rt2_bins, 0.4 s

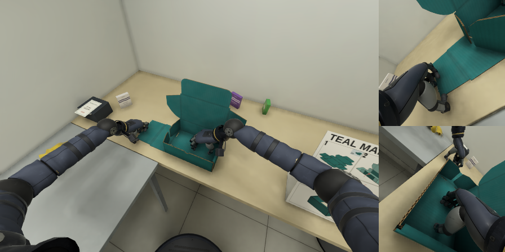R 524 -8 17, 1 1 -100, 30 95 1, 56, tips 11 12 123, 20 83 125, 4 82 125, -13 83 121, -27 85 109. L 590 303 -1, 10 -4 -99, -91 39 -10, 29, tips 16 -16 107, 16 -77 107, 6 -43 74, -10 -40 66, -22 -39 59. Base. Head 6 49. Camera 123 8 644, 65 7 -75, 10 -99 0

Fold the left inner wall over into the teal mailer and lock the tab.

0 128 128 128 128 128 128 107 128 128 128 128 128 128 128 128 128 128 128 128 128 128 128 129 128 132 128 128 128 183 129 127 128 128 128 128 128 128 128 128 128 128 128 128 128 128 128 128 128 128
